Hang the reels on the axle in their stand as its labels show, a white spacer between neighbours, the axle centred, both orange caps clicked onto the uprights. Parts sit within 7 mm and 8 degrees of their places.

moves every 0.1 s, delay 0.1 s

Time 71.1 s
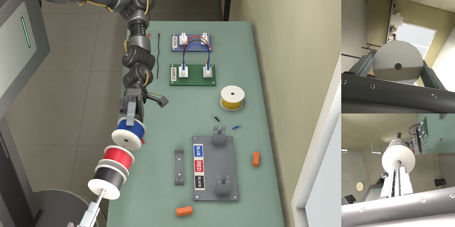C548 R451772417530495595502600505010e373730349 L471769472495504400498400496087e470751603

L498500496
L495501489
L494501484
L494500483
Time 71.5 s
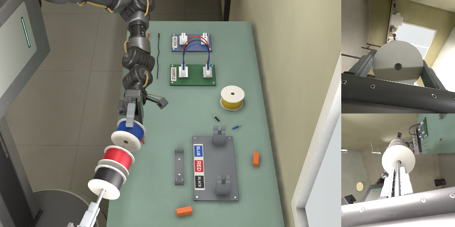C548 R451772417530495595502600505010e373730349 L471769470495505400498400496087e470752601

L494500482
L492500478
L490500475
L490500474500500500500e505507474
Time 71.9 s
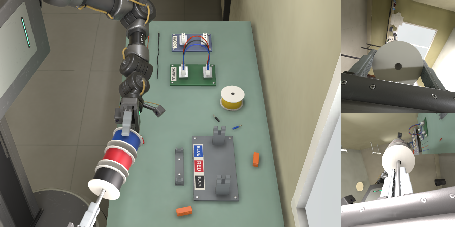C548 R451772417530495595502600505010e373730349 L468770462495505400498400495087e471756594

L493500479
L495500485
L496500492
hold
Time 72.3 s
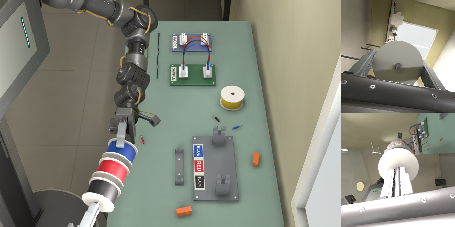C548 R451772417530494595502600506010e373730349 L465770453495505400498400495087e473758585

hold
hold
hold
L500500501500500500523
hold
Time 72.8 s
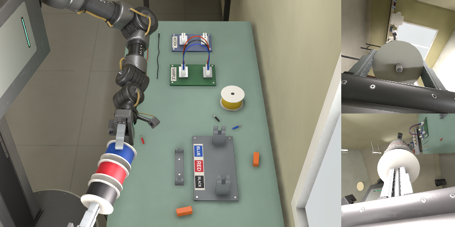C548 R451772417530494595502600506010e373730349 L465770452495505400498400495087e473759584

hold
hold
hold
L499500500
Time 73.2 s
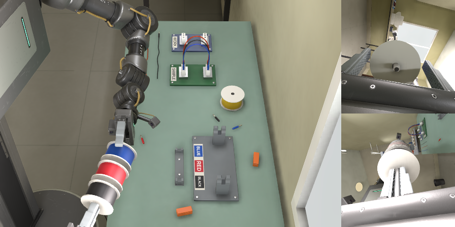C548 R451772417530496595502600504010e373729348 L465770453495505400498400495110e473759585

L499500502
L502499510
L506499520
L509498530
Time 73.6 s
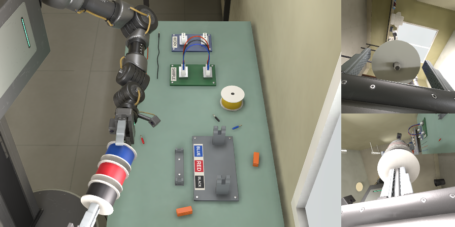C548 R451772417530495595502600504010e373729349 L466770455495505400498400495110e473758586

L510497534
L509497531
L506498523
L503499512
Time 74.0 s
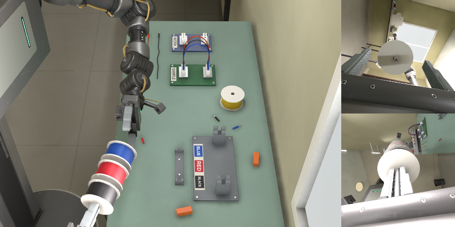C548 R451772417530495595502600504010e373730349 L469769467495505400499400495110e471754597

L501499504
hold
hold
hold
B504500503
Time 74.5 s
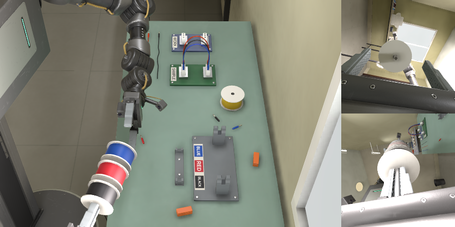C548 R451772417530495595502600504010e373730349 L470769469495505400499400495110e470753600

B517500510
B533501518
B544501525
R508499501 B545501525
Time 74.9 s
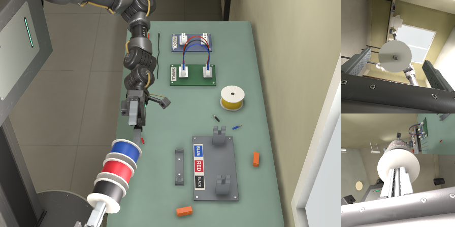C548 R458771418528495596502600504010e384729347 L476768470498505400498400495110e474753601

B537501520
R495494502504500499500 B522500512
hold
hold
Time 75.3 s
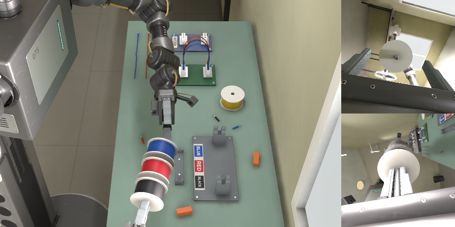C548 R484772419522495597500600505010e409729344 L498770472504505400500400495110e484753604

hold
hold
R507500500504500499500
hold
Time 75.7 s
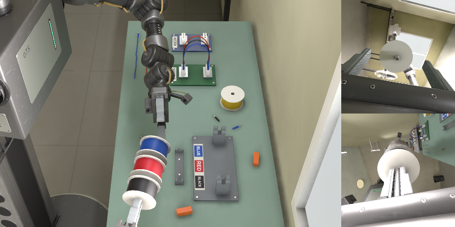C548 R478770420522495597502600505010e408730344 L492768473504505400498400495110e483753603

hold
hold
hold
R499497502504500499500
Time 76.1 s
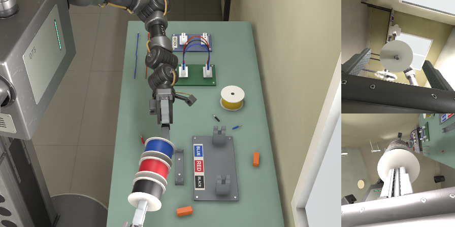C548 R481772419522494597501600506010e409730344 L495770472504505400499400495110e484753603

R502498501
R502499500503500499500 L504499502502498501500
R499498500502500499500 L506496505505495503500
L510494509508493505500
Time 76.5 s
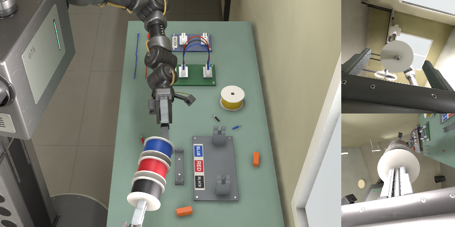C548 R481772419522494597502600506010e409730344 L495769473505506400500400494110e484753604

L514494512511490507500
L517493513513489509500
L518493513514488509500
L518492514513488508500
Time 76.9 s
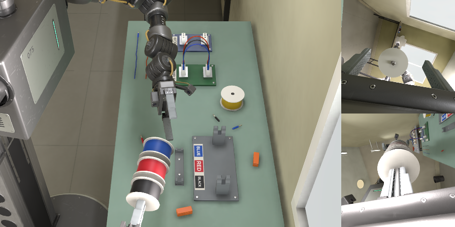C548 R480772419522494597502600505010e409730344 L500767477516521403510402481110e486746607

L516492514513488508500
L516493514513488509500
L516493514513488509500
L515493512514489508500
